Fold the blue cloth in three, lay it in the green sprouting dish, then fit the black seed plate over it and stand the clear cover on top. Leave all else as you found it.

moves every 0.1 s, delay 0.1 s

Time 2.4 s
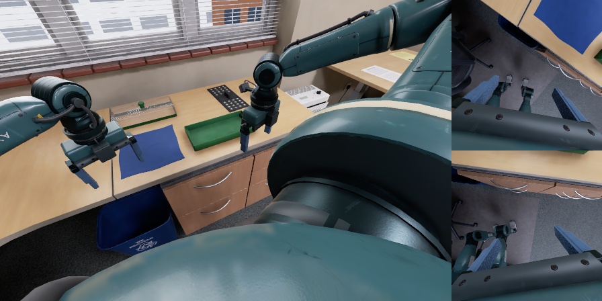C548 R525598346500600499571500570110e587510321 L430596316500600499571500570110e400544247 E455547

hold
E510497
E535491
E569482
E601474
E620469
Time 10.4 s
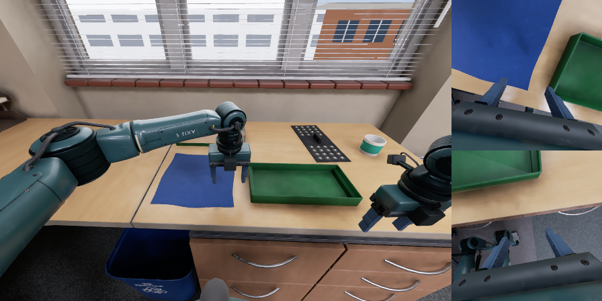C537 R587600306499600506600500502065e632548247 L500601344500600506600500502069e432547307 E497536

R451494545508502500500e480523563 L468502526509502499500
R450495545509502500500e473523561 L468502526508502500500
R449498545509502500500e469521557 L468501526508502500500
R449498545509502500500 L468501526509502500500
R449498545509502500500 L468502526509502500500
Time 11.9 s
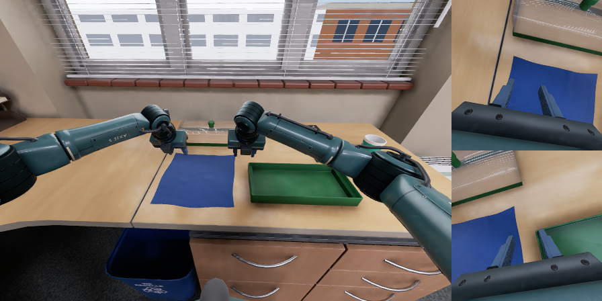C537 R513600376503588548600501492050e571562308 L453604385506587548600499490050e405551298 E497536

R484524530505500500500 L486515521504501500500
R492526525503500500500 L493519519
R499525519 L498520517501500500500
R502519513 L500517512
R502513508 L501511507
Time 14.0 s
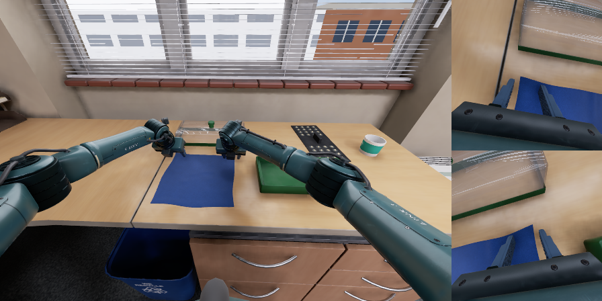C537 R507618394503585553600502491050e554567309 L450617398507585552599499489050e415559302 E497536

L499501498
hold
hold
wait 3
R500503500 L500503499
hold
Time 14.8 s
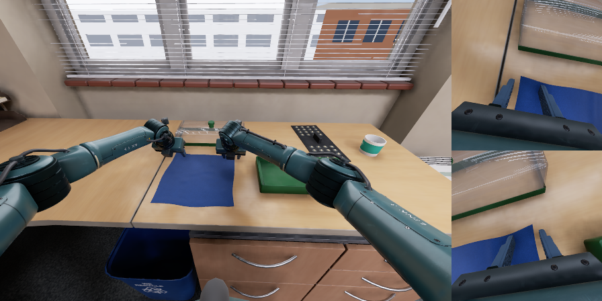C537 R507618393503585553600502491050e554567309 L449617398507585552599498489050e415559301 E497536

R500504499 L500504500500500500500
R500504500500500500490 L500505500500500500490
R498504500 L502505500
R496504500499500499484 L504505500500500501483
R496504500 L504505500
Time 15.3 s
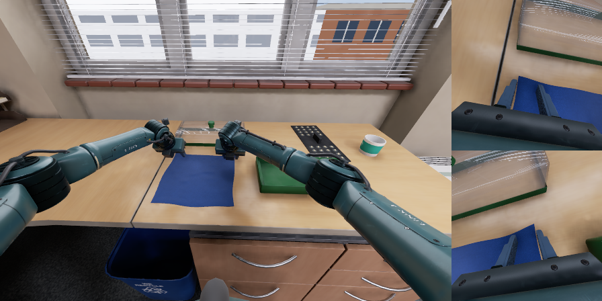C537 R505618394503584554600502491036e554567309 L451617398508584553599498489036e414559301 E497536

R496505501499500499490 L503505500499500501490
R495505501500500500490 L504505500499500501490
R496505501499501499490 L503505500499500501490
R495506501499500499490 L504505500499500501490
R496506501499500499494 L503505500499499501494
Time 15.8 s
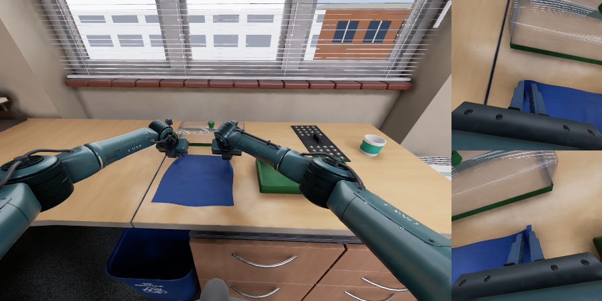C537 R502618394503584554600502491011e550567309 L454617398508584553599498489011e416559302 E497536

R495506501499500500494 L504505500500499501495
R496506500 L503505500
L502506500
R499505500
hold
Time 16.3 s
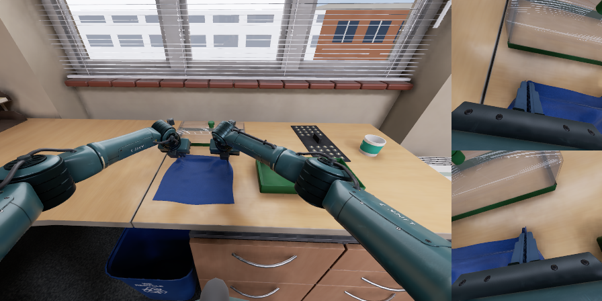C537 R501618394503584554600502491003e548566309 L455617398507584554599499490003e417559302 E497536

hold
R499500499 L501500499498501500500
R500493497 L500494498
R501482495499500500500 L498483496
R501472492498500500500 L497472492498500500500
R501468485496500500500 L495467486495500500500
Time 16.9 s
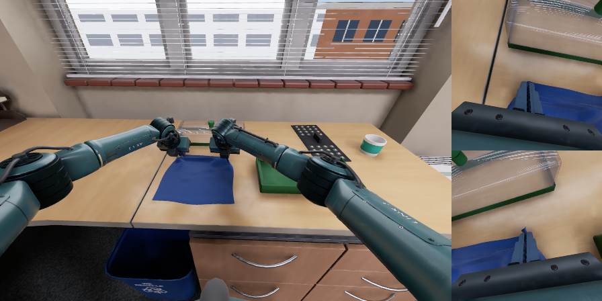C537 R501613392503585552600502491003e551564309 L455612396507585552599498489003e414555301 E497536

R501467479493500500500 L495467480492501500500
R501466473491500500500 L494466474491500501500
R501469471490500500500 L494468472490500501500
R501477477492501500500 L495477478492500501500
R501485485494501500500e503489502 L495485486494500501500
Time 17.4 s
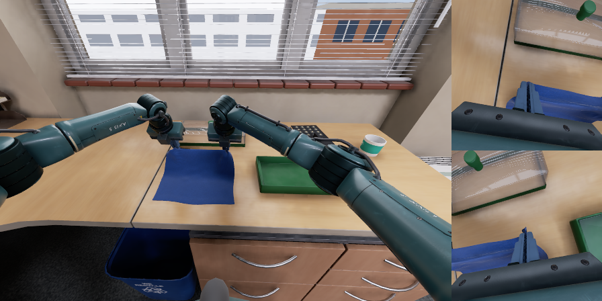C537 R501597380502591541600502491003e556559311 L453596384507592540599497488003e407546299 E497536

R502493494 L496493493
hold
hold
hold
R502501500
R502500498499500500500 L497500499499499501500
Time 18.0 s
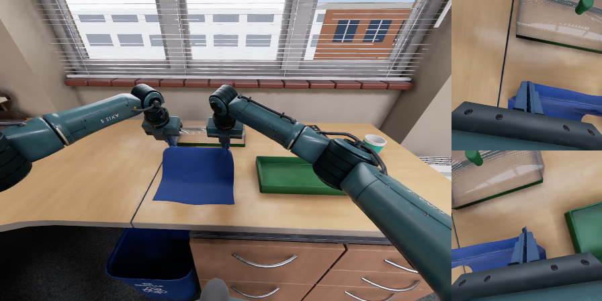C537 R500594378502593537600502491003e556557311 L452593381507593536599497488003e406545299 E497536

R502497493497500500500 L496497494498499501500
R502492485495500499500 L496492485496499501500
R500485473493501499500 L495485473493499502500
R499482464490501500500 L494482464491499502500
R499483459488500501500 L494482459489499502500
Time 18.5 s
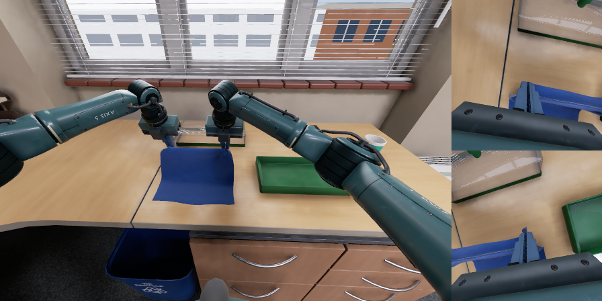C537 R500590371501595532600502491003e557556311 L452590375506595531599498489003e404543297 E497536

R498489458487500501500e507493501 L494489457487499502500
R498499457486500500500e510489501 L494498457486499502500
R498507459487500500500e510491501 L494508458487499502500
R498516464489501500500e513496499 L495517463489500502500
R499522470492501500500e513497499 L495523469492500501500
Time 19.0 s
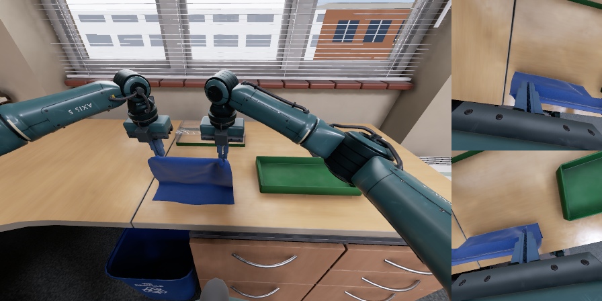C537 R497587348499600509600502490003e563552311 L449586351502600509600498490003e395540292 E497536

R500527476e511501499 L496527475
R500529482 L496529482
R500531488 L497531489
R501530496 L497530496
R502528504 L498528504
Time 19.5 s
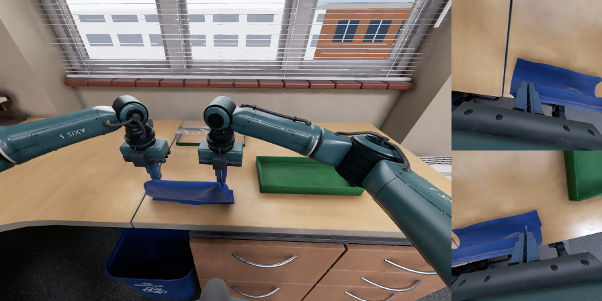C537 R497601337499600503599502489003e567557310 L448600341502600503600498490003e391547289 E497536

R503525511 L498525511
R503523517 L499522517500500501500
R504519520 L499519520
R504516520 L499516521
R504514518 L499514519
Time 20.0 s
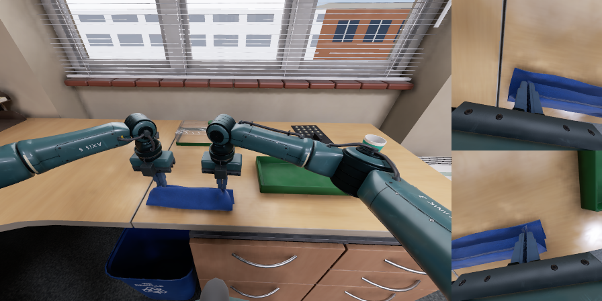C537 R497612344498600503599502489003e565561309 L449611348502600503600498491003e396551292 E497536

R503513515 L498513515
R504511510500500499512 L497511511501500501512
R504508506 L496508506
R504505502500500500522 L496505502500500501524
R505502499 L495502500
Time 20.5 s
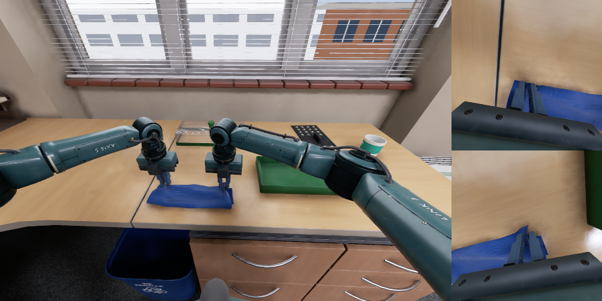C537 R499617349499600503599501489020e563563309 L448616353502600503600498491019e399553294 E497536

R507500498500500500522 L493500499500500500522
R509499497 L490499498
R510499496 L489499498
R510500496 L489499498
R508500497e510497499 L491500499
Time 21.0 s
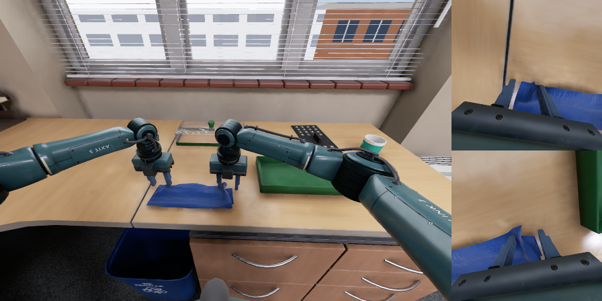C537 R503617348499600503599501489046e569563308 L444616353502600503600499491046e396553292 E497536

R506500498 L493500499
R504500499 L496500499
R502500499
hold
hold
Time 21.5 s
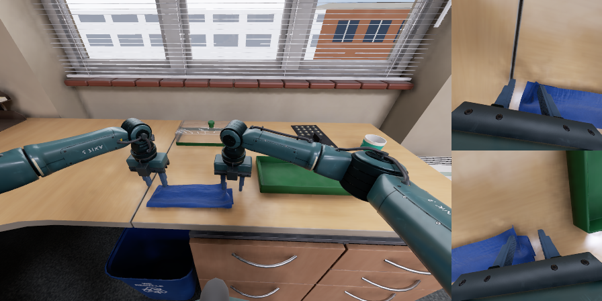C537 R505617347499600503599501489046e571562308 L441616352502600503600499491046e394553291 E497536

R500495500501500500500 L501495500500501500500
R498491499 L502491499
R494493496501499500500 L506493497
R490499494 L509499495
R493506495 L507506496
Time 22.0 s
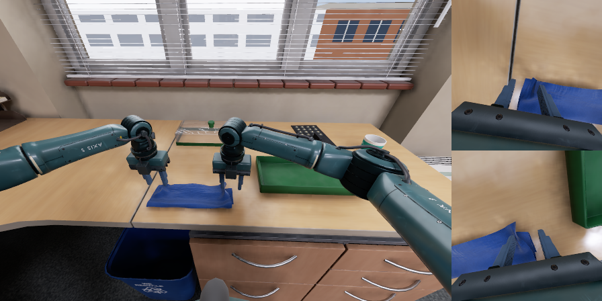C537 R504614346499600504600502490046e570561308 L443613352502600503599499490045e394552291 E497536

R497511498 L503511498
R499509499 L501509500
hold
R500500500
hold
L500501500
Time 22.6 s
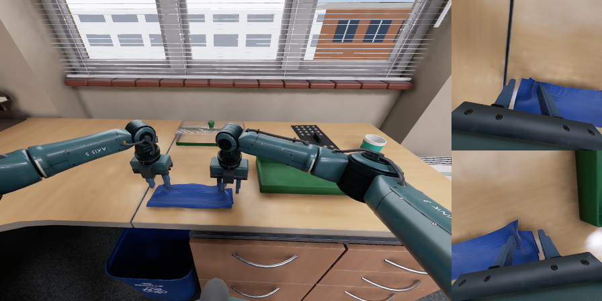C537 R503617345499600504600502490046e569563308 L444616351502600503599499490045e395553291 E497536

R500503500 L500503500
R500506500 L500506500
R500507500 L500506500
R500505500 L500505500
R500505500
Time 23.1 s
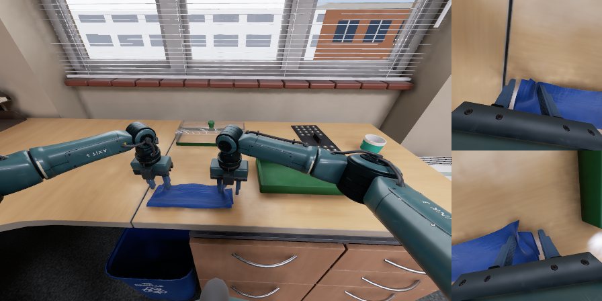C537 R502619345499600504600502490046e569564308 L444618351502600503599498490045e395554292 E497536

R500505500500500500497 L500505500500500500497
R498505500 L502505500
R497505500499501499497 L504505499500500501497
R496505500 L505505499500500501497
R495505501499500499497 L505505499499500501497
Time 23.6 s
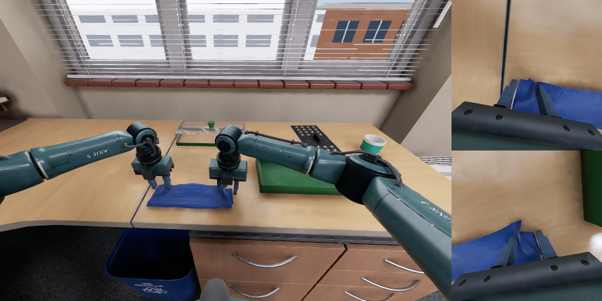C537 R501619345498600504599502490040e568564309 L445618351502600504599498490039e395554292 E497536

R495504501 L505505499499500500497
R495504500500500499497 L506505499500500500497
R494504500 L506504499500500500497
R494504500500500500497 L506505499499500501497
R495504501 L505505499499500501497
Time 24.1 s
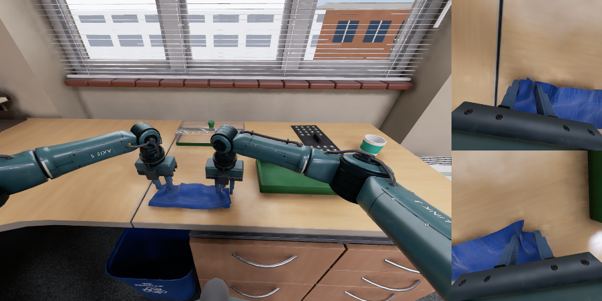C537 R499619346498600504599502490030e566564309 L448618351502600504599498490031e396554293 E497536

R495504501500500499497 L505504499500500500497
R496504501500500499500 L504505499500500500497
R498505500500500500497 L502505499499500500497
L501505499499500501497
R501505500500500499497 L500505499500500500497
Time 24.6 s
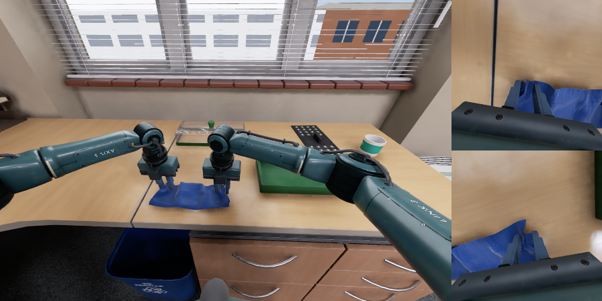C537 R497619346498600504599503490024e564564309 L450618351502600503599498490023e398554294 E497536

L500505499500500500497
R502505500499500499497 L499505499499500500497
L499505499499500501497
R502505500499500499497 L498505499500500501497
L498505499500500501497
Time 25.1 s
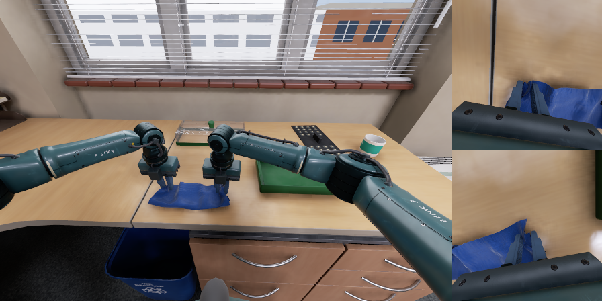C537 R497619346498600504600502490015e564564309 L450618351502600504599498490017e398554293 E497536

R502505500500500499497 L498505500499500501497
L498505500499500501497
R502505500500501499497 L498505500499500501497
L498505499500500500497
R502505500499500499497 L499505499500500500497
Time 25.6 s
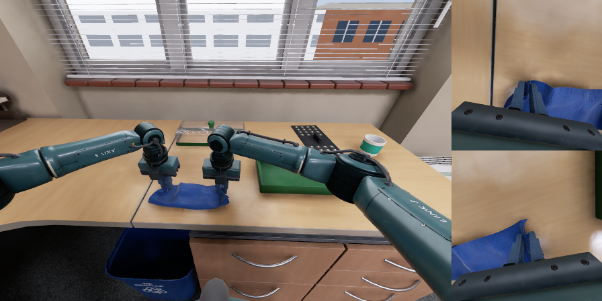C537 R497619346498600504599502490012e564564309 L450618351502600504599498490010e398554294 E497536

hold
R502505500500500499497 L499505499499500501497
R502505500500500499504
L499505499499500501497
R502504500499500499504
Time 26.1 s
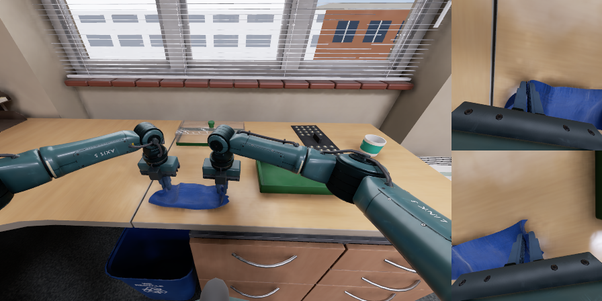C537 R497619346498600504599503490010e564564309 L450618351502600504599498490004e398554293 E497536

L500504499
L500504499500500500504
hold
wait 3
R502501500 L499500499
R502496500 L499495499499500500500
